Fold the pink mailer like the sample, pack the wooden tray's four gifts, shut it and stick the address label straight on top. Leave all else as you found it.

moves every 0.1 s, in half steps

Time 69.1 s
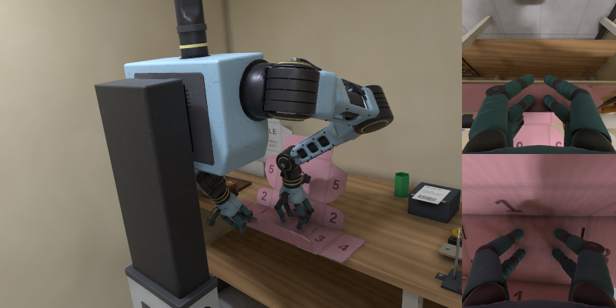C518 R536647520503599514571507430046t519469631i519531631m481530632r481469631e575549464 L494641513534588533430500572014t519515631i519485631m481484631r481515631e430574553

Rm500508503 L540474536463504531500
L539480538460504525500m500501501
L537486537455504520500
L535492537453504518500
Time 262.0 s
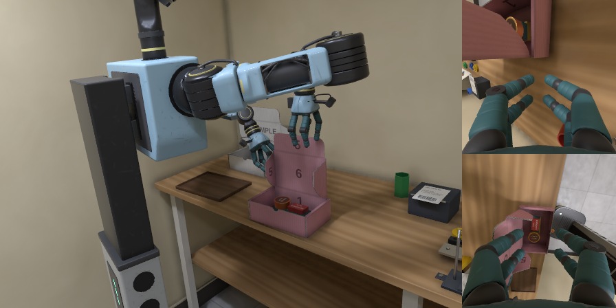C518 R547577516500600499439499421047t519470631i519532631m481533631r481469631e552516440 L526622580534581452440558555013t519515631i519486631m481483631r481514631e435552607

R489476624502512500500t500505500i500495500m500495500r500505500 L589576423t500496500i500505500m500501500r500495500
R487488625502512498500t500505500i500495500m500495500r500505500 L570584415499500496500t500496500i500505500m500498500r500495500
R489494608502510498500t500505500i500495500m500495500r500505500 L547578420t500496500i500505500r500495500
R491496582502508498500t500505500i500495500m500495500r500505500 L531566436t500496500i500505500r500495500
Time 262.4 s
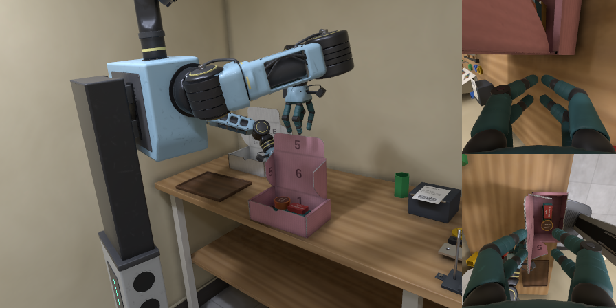C518 R546574537500600499433499425035t519476631i519527631m481527631r481474631e550515461 L540635568536578449442562553003t519510631i519492631m481483631r481508631e449562597

R494498548t500505500i500495500m500495500r500505500 L516540460t500496500i500504500r500496500
Rt500505500i500495500m500495500r500505500 L505520478t500496500
Rt500505500i500495500m500495500r500505500 Lt500498499i500504498m500503499r500497498
Rt500505500i500495500m500495500r500505500 Lt500492496i500514493m500514496r500487494
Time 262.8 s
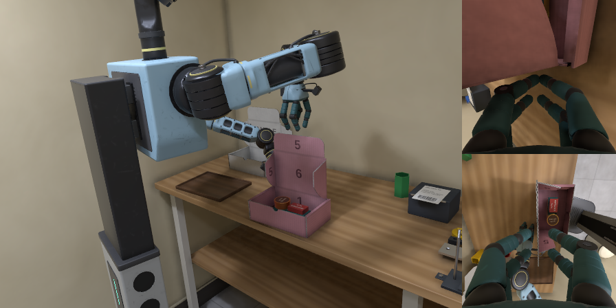C518 R545574543500600499432500427023t519482631i519521631m481522631r481480631e548515467 L542640563536578449442562554000t519507631i519494632m481483631r481504631e452565594

Rt500505500i500495500m500495500r500505500 Lt500497498i500507497m500506499r500495498
Rt500505500i500495500m500495500r500505500 Lt500497499
Rt500505500i500495500m500495500r500505500 Li500505498m500501500
Rt500505500i500495500m500495500r500505500
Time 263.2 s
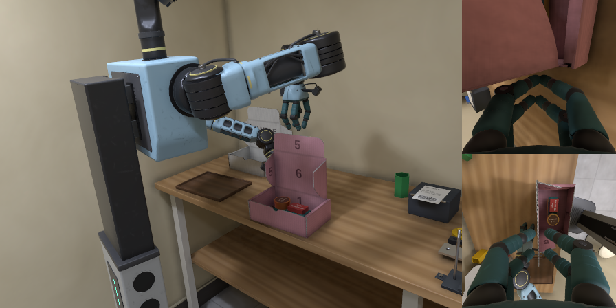C518 R545574543500600500432500427012t519488631i519516631m481516631r481485631e548515466 L542640563536578449442562554000t519507631i519495631m481487630r481501629e452565594

R501498496t500505500i500495500m500495500r500505500 L501498496t500497499i500505498
R501498494t500505500i500495500m500495500r500505500
Rt500505500i500495500m500495500r500505500 Lt500498499
Ri500495500m500495500r500505500
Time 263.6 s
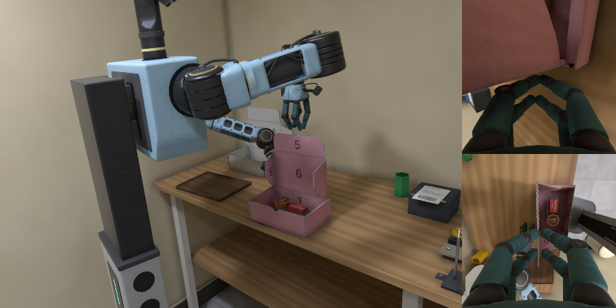C518 R545574543500600500432500427000t519494631i519510631m481510631r481491631e548515466 L542640563536578449442562554000t519507631i519495631m481487630r481501629e452565593

Ri500495500m500495500r500505500 L498498498
Ri500498499m500499499r500501499
Rt500505498i500494497m500495498r500505498 Li500504498
R500508500i500493497
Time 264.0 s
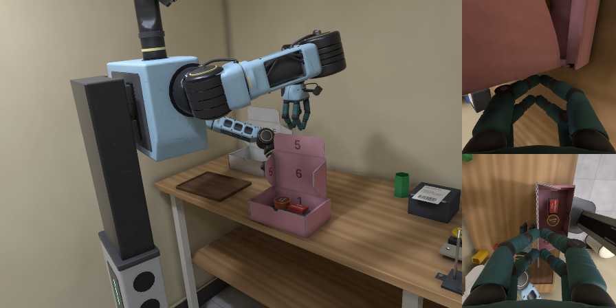C518 R546574543500600500432500427000t519496631i519508631m481507631r481494631e548515466 L542640562536578449442562554000t519508631i519495631m481487630r481501629e452565593

R503526505t500504498m500495498 L496498497
R503540506 L495498495
R503542505
R497532495 L495498495
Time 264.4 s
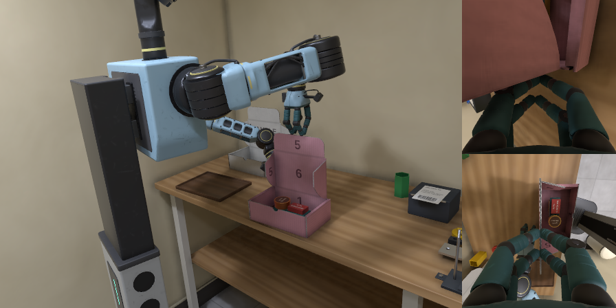C518 R546580544500600500432500427000t519496631i519508631m481507631r481494631e548518467 L542640562536578449442562554000t519508631i519495631m481487630r481501629e452565594

R484520482i500495497 L495498495t500498499
R474510468 L495498493
R469510463t500505498i500494497m500494498r500507497 L495498493
R469512463 L495500495
